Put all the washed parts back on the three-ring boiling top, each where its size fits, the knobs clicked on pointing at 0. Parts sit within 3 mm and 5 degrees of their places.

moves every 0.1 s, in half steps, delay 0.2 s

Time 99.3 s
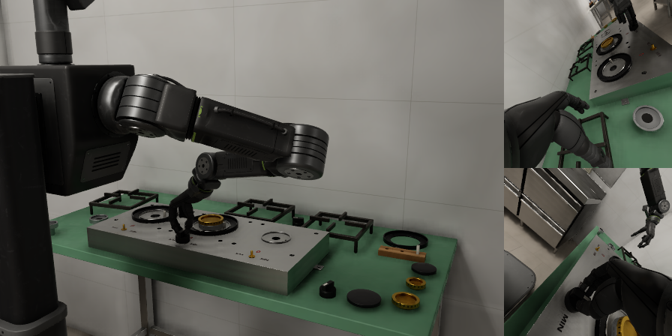C512 R455601537500600500414500551013t513526604i520551605m505552605r492534556l482533550e526539475 L378586625500600500400500498080t513507604i520414605m505414605r491466555l482468550e313516572

Rt501507498i499497499m500497498r500500499l500500499
Rt501514495i498494497m499494496r500500497l500500498
Rt502520492i498492496m499491495
Rt502519493m499492496l501500498
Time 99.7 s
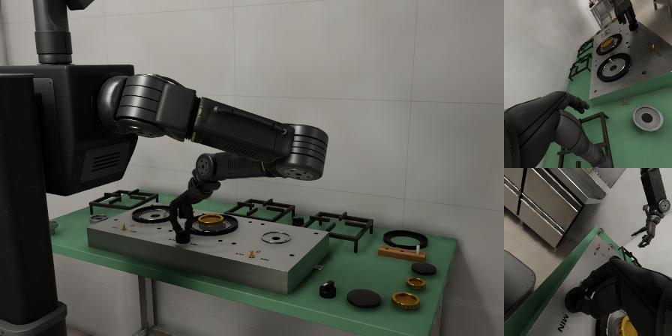C512 R455601537500600500414500551009t513527604i520548606m506549605r492534555l482533550e526539475 L378586625500600500400500498080t513507604i520414605m505414605r491466555l482468550e313516572

Ri498491496m500491496r500500498l501501498
Rr500500498
Ri498491497r500500498l500500498
hold
Rr500500498l500500498
R501504497
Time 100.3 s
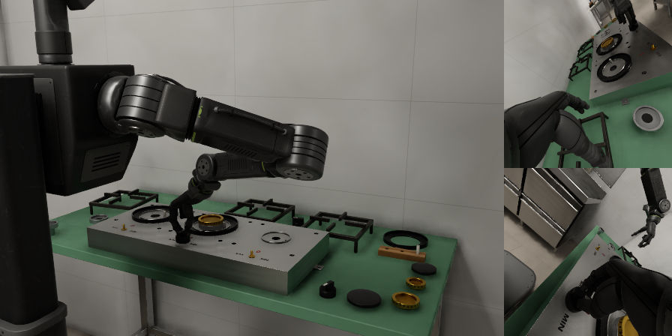C512 R455601537500600500414500551007t513528604i520548605m506548605r492534551l482534546e526539475 L378586625500600500400500498080t513507604i520414605m505414605r491466555l482468550e313516572

R501508497
R501512497r499501498l500501498
R501516497
R501522497
R501524497
R501524497r500501499
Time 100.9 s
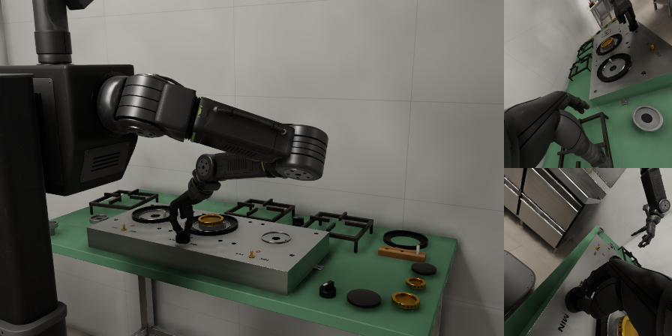C512 R455601537500600500414500551007t513528604i520547605m506548605r492535549l482534544e525539475 L378586624500600500400500498080t513507604i520414605m505414605r491466555l482468550e313516572

hold
hold
R502516496
R502508496e501496502
R502500496
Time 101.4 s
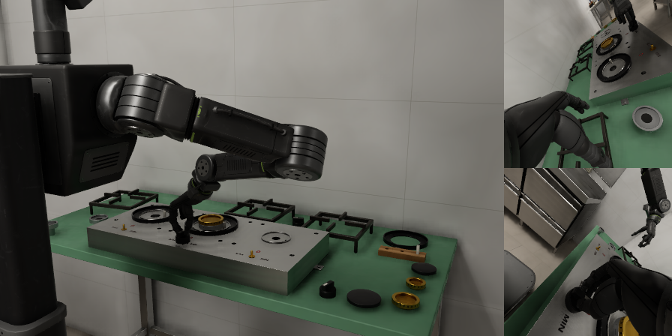C512 R455602537500600500414500551007t513528604i520547605m506547604r491536547l482535543e525539475 L378586624500600500400500498080t513507604i520414605m505414605r491466555l482468550e313516572

R501494497
R501492497
hold
hold
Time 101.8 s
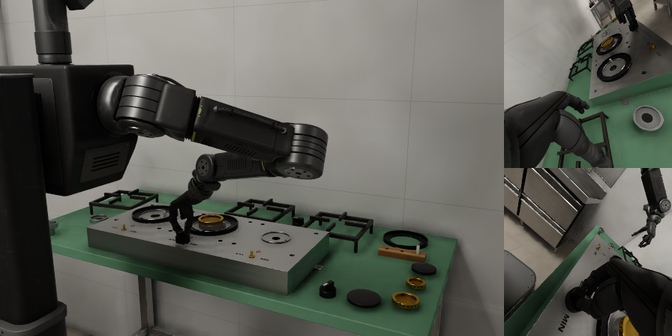C512 R455602537500600499414500551007t513528604i520547605m506548605r491536547l482535543e526538475 L378587625500600500400500498080t513507604i520414605m505414605r491466555l482468550e313516572

hold
R501496497t501514495i499493497m499493497
R501498497t500505499i500498499m500498499
Rt500499500i500501500m500501500
Rt500499500m500501500
Rt500498500i499502500m500502500
Rt500498500i500502500m500502500
Rt500495500i500507500m500506500r500500501l500500501
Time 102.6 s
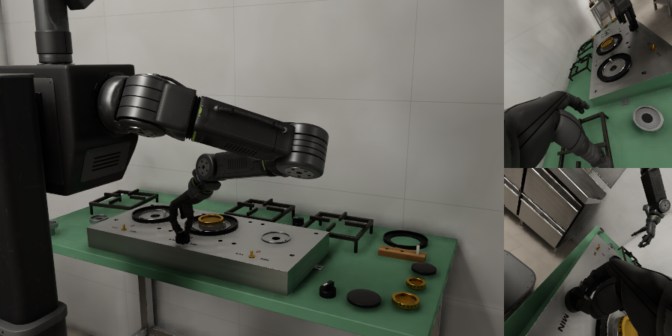C512 R455601537500600500414500551011t513526604i520549606m506550606r491536547l482535543e526538475 L378586625500600500400500498080t513507604i520414605m505414605r491466555l482468550e313516572

Rt500495500i500507500m500507500r500498503l501498502
Ri500506500m499506500r500499505l500499504
Rm499503500r500499503l500499503
Rr500500502
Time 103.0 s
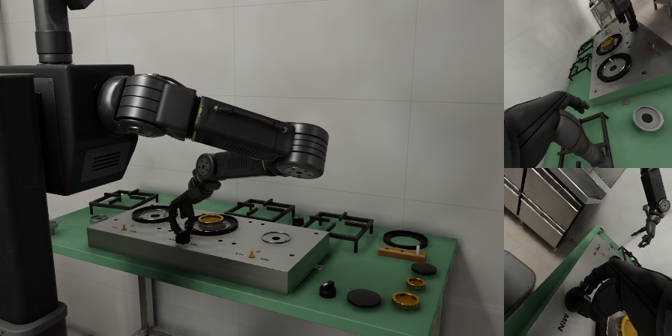C512 R455601537500600500414500551022t513522604i520556605m506556605r492534549l482534544e526538475 L378586625500600500400500498080t513507604i520414605m505414605r491466555l482468550e313516572

Rr500500502l500500501
Rl500500501
Rl500500501
R499500498r500500502l500500501
Rl501500501
Rr500500502l501500501
R499500498l501500501
Rl500500501
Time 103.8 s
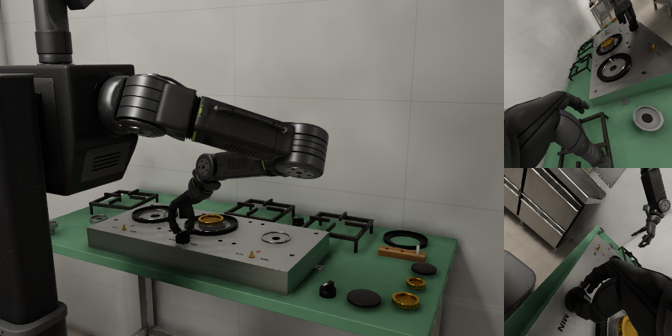C512 R455601537500600500414500551025t513521604i520558605m505558606r492534554l482533548e526538475 L378586625500600500400500498080t513507604i520414605m505414605r491466555l482468550e313516572

Rl500500501
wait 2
R503480498500502500500t500495500i500506500m500506500 L500506488500506500500t500496500i500504500m500505500
R511462498500506500500t500489500i500511500m500511500 L500514479500512500500t500494502i500502501m500503501
R540458502500516500500t500484500i500516500m500516500 L501524465500522500500t500498500m500502500
R575468505502528499500t500482500i500517500m500517500 L500532456500530500500t500498500i500501500m500501500
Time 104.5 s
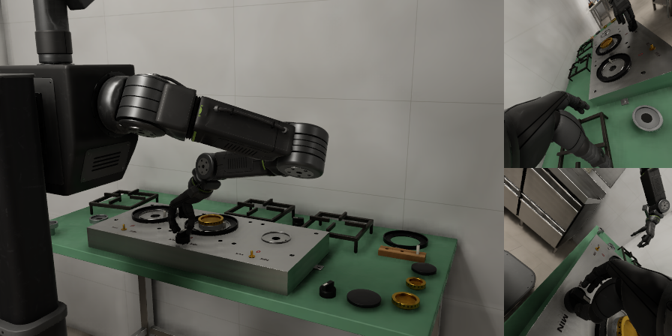C512 R455600537500600500414500551030t513519604i520561606m505561606r492534555l482533550e526538475 L378587624500600500400500500076t513505605i520417606m505416605r491466555l482468550e313516572

R609482509500540500500t500485500i500514500m500514500 L500542444500536500500t500490501i500506501m500506500r500500499l500499499
R631496507500546500500t500491500 L502548439500540500500t500500499i500502500m500501500r500501501l500500501
R644504505500550500500 L501552435500542500500t500494501m500504500r500501500l501500500
R648510500502552499500 L500550436500542500500t500505499i500498499m500498500r500500501l501500501
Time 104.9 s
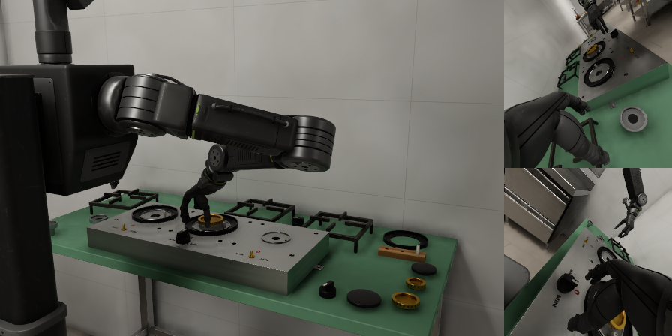C512 R467595539500600500423500564069t513499605i520580606m505580606r492534555l482533550e528534468 L378593617500600500401500516066t513499606i520420606m505420606r491466555l482467549e313518572

R648512493502552499500 L500546440500540500500
R648512488501552497500 L501540449500534500500t500505499
R649512481499552498500 L500532461500528500500
R647512475499552498500 L499522470500520500500
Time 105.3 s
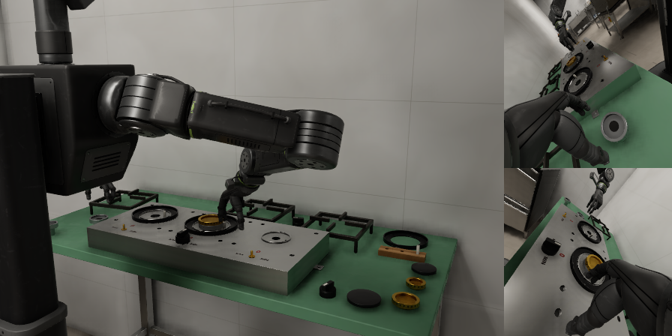C512 R490597539499600500444500583072t513497605i520582606m505582606r492534555l482533550e529529456 L378601608500600500407500538070t513501605i520419606m505419606r491466556l482467550e313520572

R645512467500552500500 L498514480
R643512459502552499500 L498506489
R640512451501554497500
R638512443501554497500
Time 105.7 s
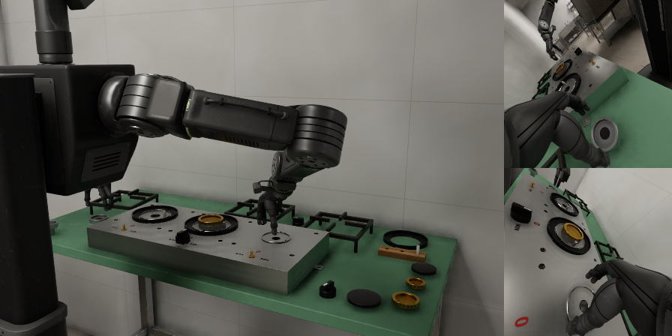C512 R514599536499600500470500595072t513497605i520582606m505582606r492534555l482533550e528526447 L378604604500600500412500547072t513503604i520418606m505419606r491466556l482467550e314522573

R634512436499552498500
R629512428499552498500
R625512421499552498500
R620514412499552498500
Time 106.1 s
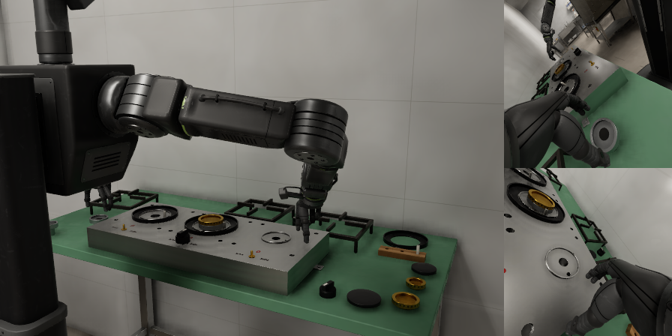C512 R536601528499600500499500600072t513497605i520582606m505582606r492534555l482533550e527524440 L378605603500600500412500548072t513503604i520418606m505419606r491466556l482467550e314522573

R615512408500552500500
R610512402500552500500
R605512393499552498500
R599512387499552498500
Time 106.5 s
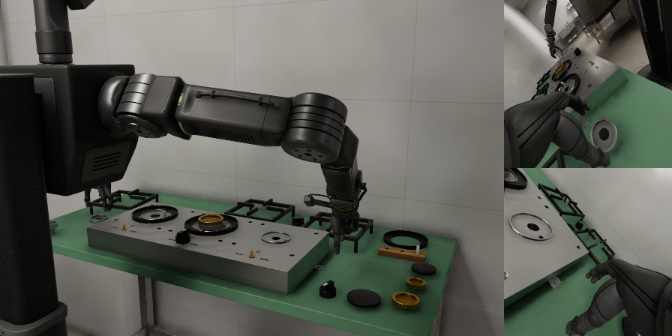C512 R555603515499600500527500596072t513497605i520582606m505582606r492534555l482533550e525521435 L378605603500600500412500548072t513503604i520418606m505419606r491466556l482467550e314522573

R594512383501552497500
R589512382501552497500
R577516386499550498500
R565518396499544498500
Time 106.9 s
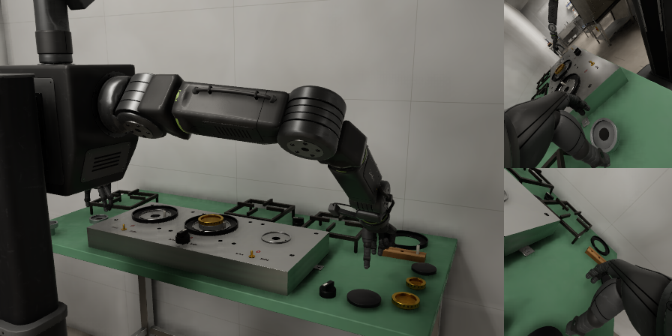C512 R571606498499600500553500585072t513497605i520582606m505582606r492534555l482533550e524518430 L378605603500600500412500548072t513503604i520418606m505419606r491466556l482467550e314522573

R548522419499536498500
R532524443499526498500
R518518467
R509510483
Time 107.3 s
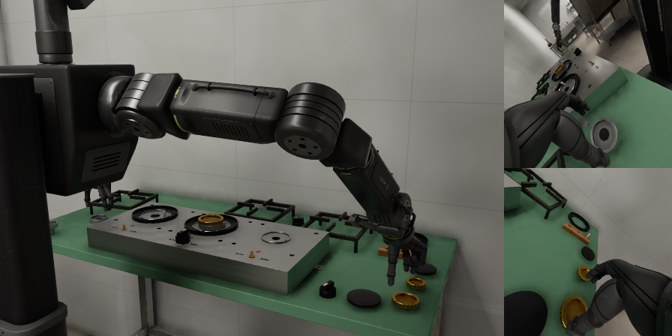C512 R581608484500600500570500571072t513497605i520582606m505582606r492534555l482533550e523517428 L378605603500600500412500548072t513503604i520418606m505419606r491466556l482467550e314522573

hold
R500500496500502500500
hold
hold
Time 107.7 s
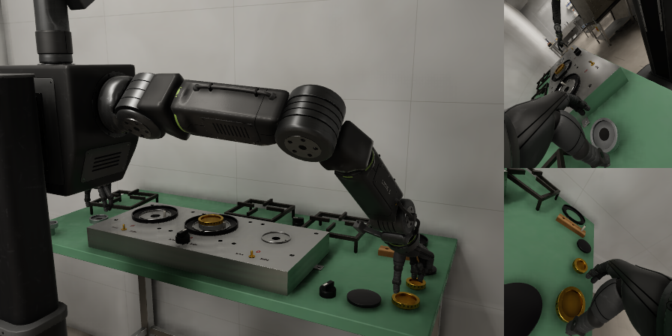C512 R584611480500600500575500566072t513497605i520582606m505582606r492534555l482533550e523518429 L378605603500600500412500548072t513503604i520418606m505419606r491466556l482467550e314522573

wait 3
R498498501 L497500499
L496500500
hold
hold
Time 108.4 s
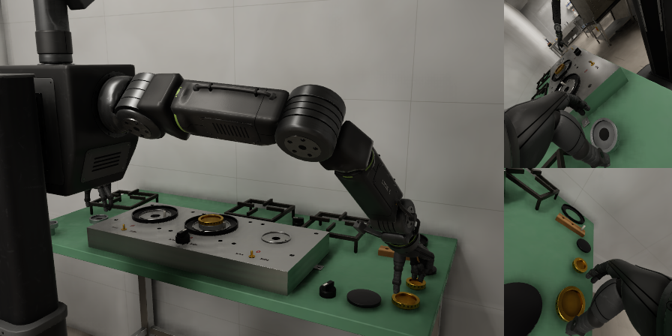C512 R584611480500600500575500566072t513497605i520582606m505582606r492534555l482533550e523518429 L378605603500600500412500548072t513503604i520418606m505419606r491466556l482467550e314522573

R497498499
hold
hold
hold
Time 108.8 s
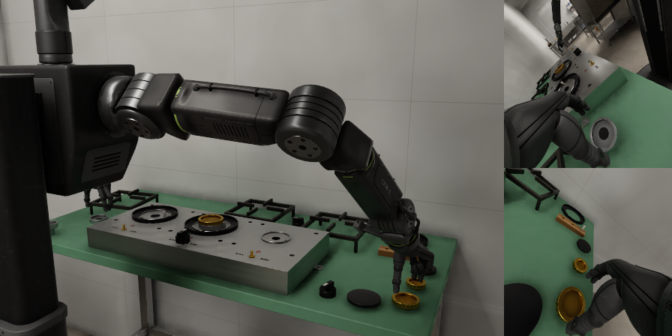C512 R584611480500600500575500566072t513497605i520582606m505582606r492534555l482533550e523518429 L378605603500600500412500548072t513503604i520418606m505419606r491466556l482467550e314522573

L499510498
L500524500499502498500
L500534500
L500538500t500497500i500502500m500502500
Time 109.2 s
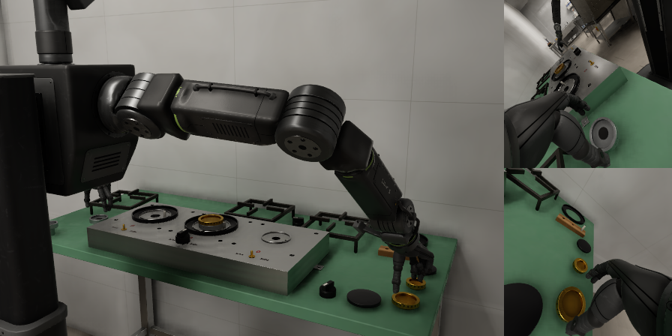C512 R583611480500600500575500566072t513497605i520582606m505582606r492534555l482533550e523518429 L378605603500600500412500548072t513503604i520418606m505419606r491466556l482467550e314522573

L499538498500500500500t500495500i500504500m500504500
L499534498t500495500i500504500
L499524498t500495500i500504500m500504500
L499512498t500495500i500504500m500505500
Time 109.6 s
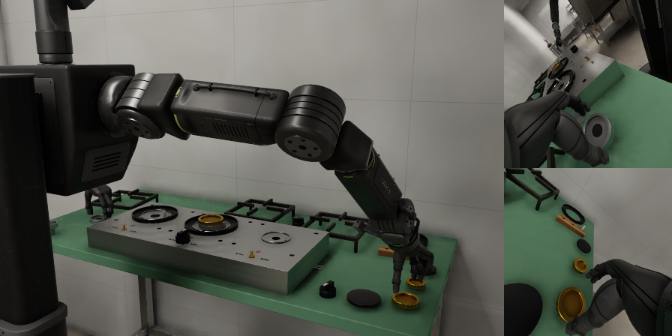C512 R583611480500600500575500566072t513497605i520582606m505582606r492534555l482533550e523518429 L378612603500600499412501548066t513499605i520421606m505421606r491466556l482467550e317525574

Lt500495500i500504500
Lt500495500i500504500m500505500
Lt500496500i500504500m500505500
Lt500501500i500504500m500502500
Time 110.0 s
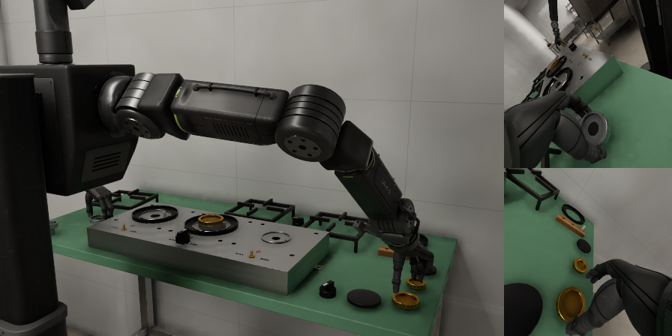C512 R583611480500600500575500566072t513497605i520582606m505582606r492534555l482533550e523518429 L378614603500600500412500548055t513494605i520426606m505426606r491466556l482467550e318526575

Lt500495500i500501500m500502499
Lt500485499i500505500m500506499r500500498l500500498
Lt501476497i499508500m500509498
Lt501476496i499510499m500511498r500500497
L499496498t502476496i499512499m500513498l501500498
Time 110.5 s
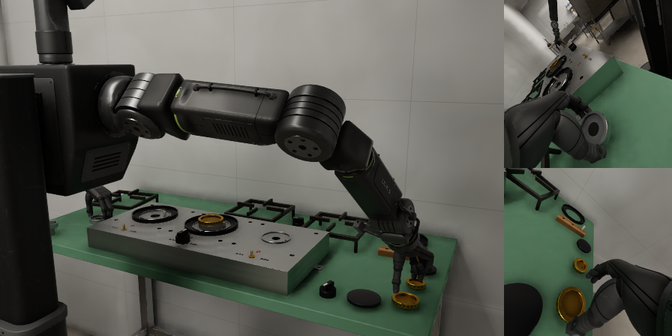C512 R583611480500600500575500566072t513497605i520582606m505582606r492534555l482533550e523518429 L378614603500600500412500548053t513493605i520428606m505428605r491466555l482467550e318526575

L499480498500494500500i499513499r500500498
L502458499500488500500r500500498l501500498
L513432495500478500500t501477496r500500498l500500498
L526414489500468500500
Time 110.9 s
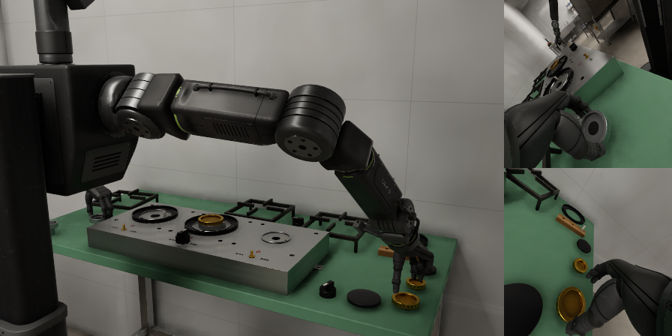C512 R583611480500600500575500566072t513497605i520582606m505582606r492534555l482533550e523518429 L378612603500600500412500547051t513491605i520428605m505428605r492466552l483467547e317526575

L550410483500458500500r500500498l500500498
L572414477500452500500e488462495
L592430472499450498500
L607446469499450498500r500499498l500499499
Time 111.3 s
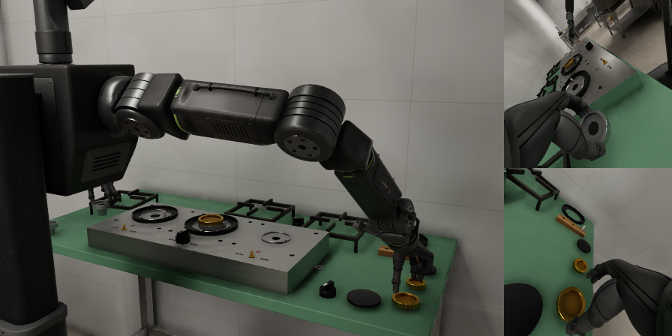C512 R583611480500600500575500566072t513497605i520582606m505582606r492534555l482533550e523518429 L383600602499600500405499530051t513491605i520428605m505428605r492466550l482467545e312521571

L615462464499450498500
L619474462499450498500
L620482461499450498500
L620492461501450497500
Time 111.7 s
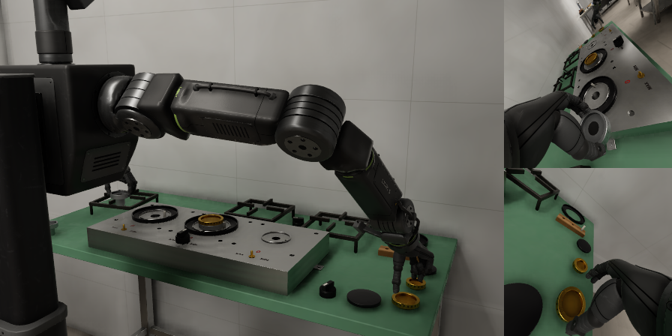C512 R584611480500600500575500566072t513497605i520582606m505582606r492534555l482533550e523518429 L400592598499600500400499503051t513491605i520428605m505428605r492465548l482466544e315517574

L611504464501454497500
L597518467501458497500
L568528477500464496500
L540532486501472497500
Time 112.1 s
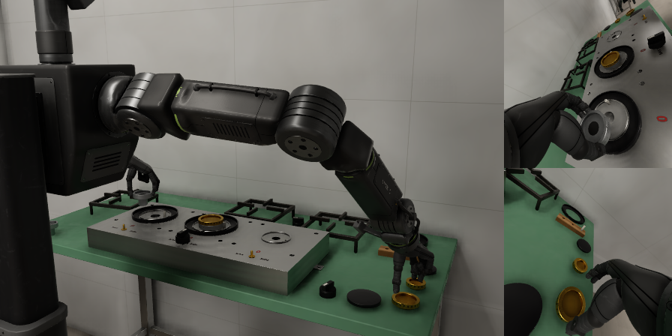C512 R584611480500600500575500566072t513497605i520582606m505582606r492534555l482533550e523518429 L419591592498600500403498478051t513491605i520428605m505428605r492465548l482466544e327516582

L518524494
hold
hold
hold
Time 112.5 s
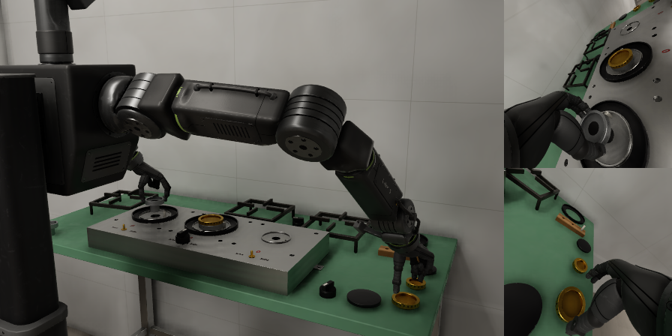C512 R584611480500600500575500566072t513497605i520582606m505582606r492534555l482533550e523518429 L426596590499600500407499464051t513491605i520428605m505428605r492465548l482466544e335522585

hold
L497500499
hold
L496506498
L496514498
L496520498
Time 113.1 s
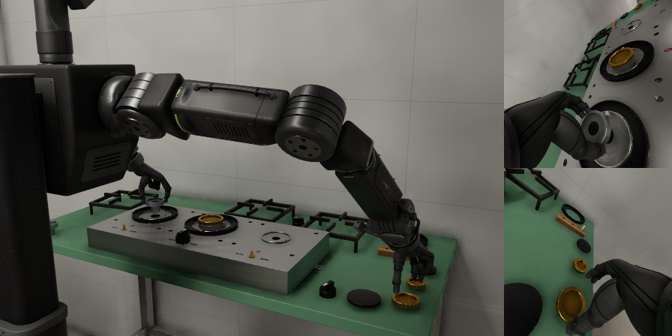C512 R584611480500600500575500566072t513497605i520582606m505582606r492534555l482533550e523518429 L426596590499600500407499464051t513491605i520428605m505428605r492465548l482466544e335523585

L496524498
L496528498
L496532498
L497532499
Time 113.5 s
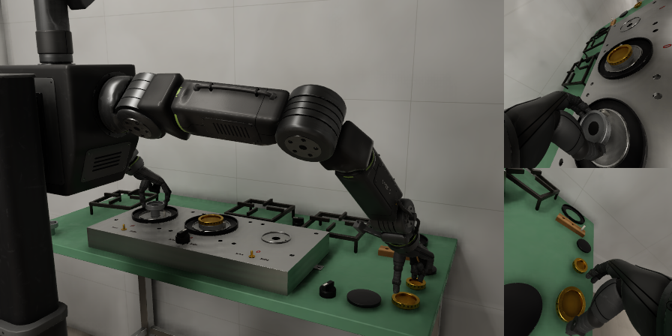C512 R584611480500600500575500566072t513497605i520582606m505582606r492534555l482533550e523518429 L426599590499600500407499464051t513491605i520428605m505428605r492465548l482466544e336524585

L497532499e510514501
L497522499e507510500
Le505504501
hold
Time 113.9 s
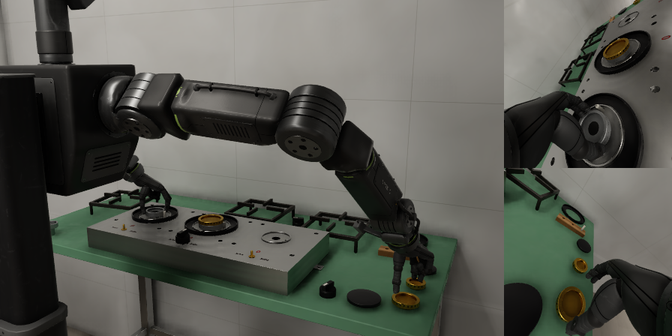C512 R584611480500600500575500566072t513497605i520582606m505582606r492534555l482533550e523518429 L426605590499600500407499464051t513491605i520428605m505428605r492465548l482466544e337527584

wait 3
Lt500482498i499509500m500509499r500499499l500499499
L497500502t500494500i500503500m500503500l500499500
Lt500501500i500499500m500499500r500501500l500500501
Lt500501500i500499500m500499500r500501501l500501501
L497500499t500501500i500498500m500498500
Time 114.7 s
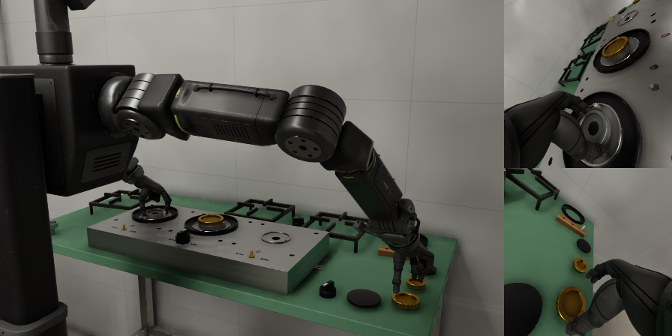C512 R584611480500600500575500566072t513497605i520582606m505582606r492534555l482533550e523518429 L426605590499600500407500464052t513492605i520427605m505428605r492465547l482465543e337528585

Lt500502500i500497500m500498500
Lt500507500i500494500m500494500r500500501
Lt500507500i500494500m500493500r500500502l500500501
Li500497500m500496500r500499504l501501504
Lr500500504
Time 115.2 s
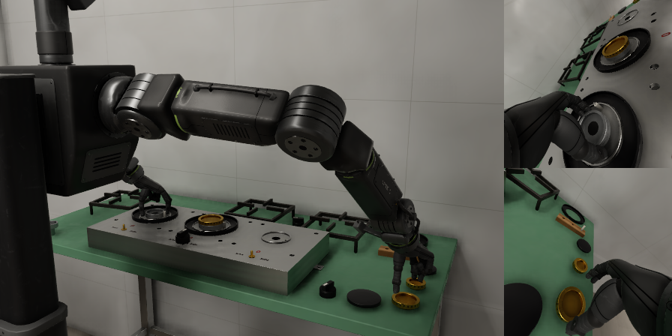C512 R584611480500600500575500566072t513497605i520582606m505582606r492534555l482533550e523518429 L426606590499600500407499464062t513497605i520422605m505423605r492466549l481466544e337528585

hold
Lt500504499l500500502
Lt500505499r500500502
hold
Lt500506499l500500501
Lr500500501
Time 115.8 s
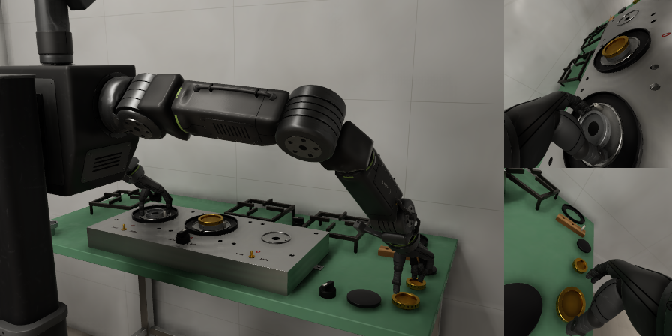C512 R584611480500600500575500566072t513497605i520582606m505582606r492534555l482533550e523518429 L426606590499600500407499464065t513498605i520421605m505421605r492466554l482467549e337528585

hold
Lt500507499
hold
R497498499 L497496499t500508499
R495508499 L496480500500498500500
R492520498 L490462503500494500500t500508499
R494532497 L473450518500484500500t500503500
R495538499t500503500i500499500m500498500 L454446536500474500500t500497501
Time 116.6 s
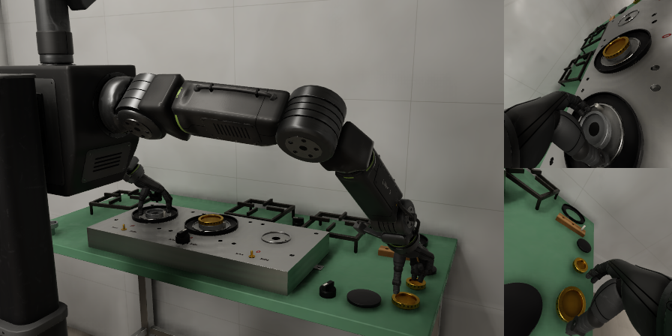C512 R583612480500600500575500566072t513497605i520582606m505582606r492534555l482533550e523518429 L426604590499600500407499463070t513504604i520421605m505421605r492466555l482467550e337527585

R497540499t500505500i500496500m500496500 L429448557500464500500t500495501
R497534499 L412450572502456499500e425470470
R497522499t500504500i500497500m500496500 L400454579502452499500e424468465
Rt500504500i500497500m500495500 L398458580500450500500
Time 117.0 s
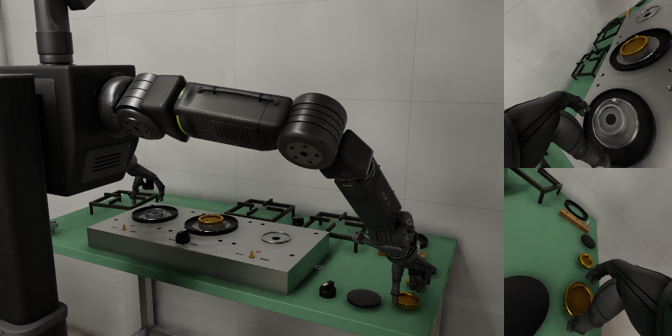C512 R583618480500600500575500566066t513500605i520579606m505579606r492534555l482533550e524521431 L418596596499600500413499450069t513502605i520421605m505421605r492466555l482467550e330524582

Rt500505500i500497500 L405462576500454500500
Ri500497500m500495500 L414466568500460500500
Rt500504500i500497500m500495500 L433474555500468500500
Rt500504500i500497500m500495500 L449480539500476500500
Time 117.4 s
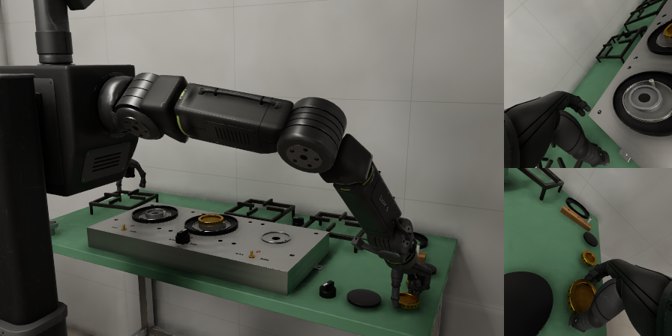C512 R583620480500600500575500566057t513505605i520575606m505574606r492534555l482533550e524523432 L403589608500600500429500429068t513501605i520421605m505421605r492466555l482467550e319519577

Rt500499500i500497500m500501500 L469488522
Ri500497500
Ri500497500 L493498504
Rt500504500i499500500m500497499 L496498500500498500500
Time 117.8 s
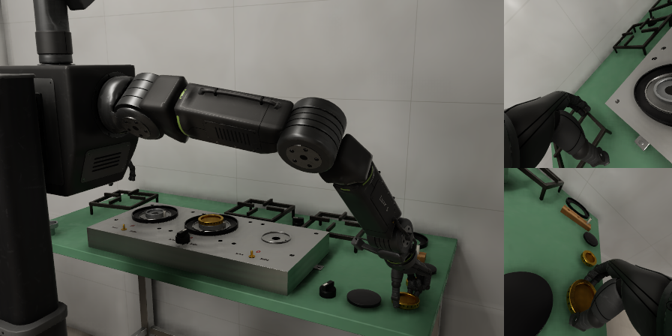C512 R583620480500600500575500566055t513506605i520573606m505573606r492534555l482533550e524523432 L396587614500600500438500421068t513501605i520421605m505421605r492466555l482467550e313518573

Rt500514500i499496500m500493499r500500498l500500499 L497500499
Rt501522498i499492499m500489498l500500498
Rt501523497i500489499m500489498r500500497l501500498
R497496499t501523497i500488499m500487498l501501498
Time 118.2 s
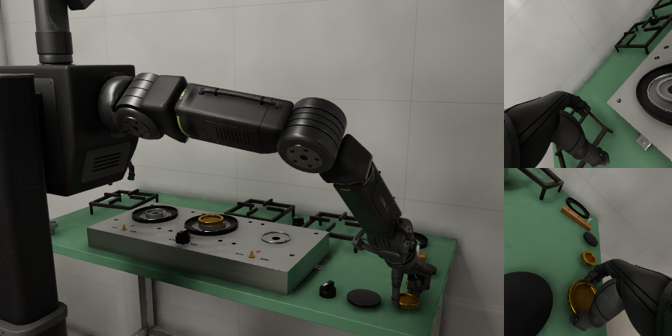C512 R583620480500600500575500566053t513507605i519572606m505572605r492534554l482533549e524523433 L395586615500600499440500420068t513501605i520421605m505421605r492466555l482467550e313518573

R497478502500496500500t501522496i499488499r500500498l501501498
R493456511500494500500r500500498
R481434534502490499500t501523496r500500498l500500498
R464424558502486499500
